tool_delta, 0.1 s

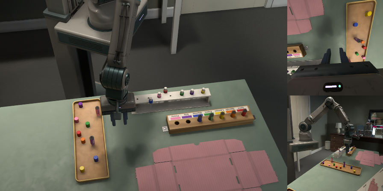R -81 971 715, 1 100 0, -99 1 -15, 28. Base. Camera 1091, 0 76 65, 100 0 0

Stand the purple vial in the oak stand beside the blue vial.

R505558504500500500500 B500500500
